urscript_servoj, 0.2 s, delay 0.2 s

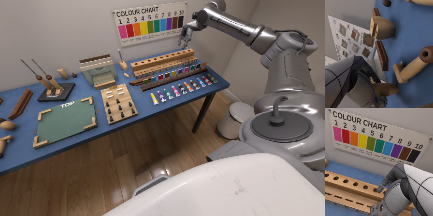R joints 55 77 -43 86 85 -55 35, 741 -483 165, 6 34 -94, 99 -14 1, 19, tips 14 26 134, 16 76 136, 6 47 80, -11 44 71. L joints 7 50 1 108 -1 -86 7, 530 670 49, -15 70 -70, -97 -24 -3, 17, tips 15 -27 134, 17 -74 135, 7 -47 78, -11 -43 70. Torso joints 576. Base. Head -27 52. Camera 121 -34 507, 55 -28 -79, -45 -89 0
servoj([0.9536, 1.3367, -0.7584, 1.4925, 1.4821, -0.9679, 0.6148]) # right
rq_move(208) # right
set_thumb([0.014, 0.026, 0.134]) # right
set_index([0.016, 0.076, 0.136]) # right
set_middle([0.006, 0.047, 0.080]) # right
set_ring([-0.011, 0.044, 0.071]) # right
servoj([0.1181, 0.8664, 0.0244, 1.8829, -0.0138, -1.4989, 0.1143]) # left
rq_move(214) # left
set_thumb([0.015, -0.027, 0.134]) # left
set_index([0.017, -0.074, 0.135]) # left
set_middle([0.007, -0.047, 0.078]) # left
set_ring([-0.011, -0.043, 0.070]) # left
set_torso([0.576])
set_base([0.000, 0.000, 0.0000])
set_head([-0.4712, 0.9080])

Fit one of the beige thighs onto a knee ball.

set_index([0.016, 0.075, 0.136]) # right
servoj([0.1503, 0.9049, 0.0343, 1.9184, 0.0343, -1.5566, 0.0954]) # left
rq_move(253) # left
set_thumb([0.016, -0.040, 0.131]) # left
set_index([0.019, -0.061, 0.132]) # left
set_middle([0.007, -0.047, 0.074]) # left
set_ring([-0.011, -0.043, 0.066]) # left
set_base([0.000, 0.000, -0.0001])
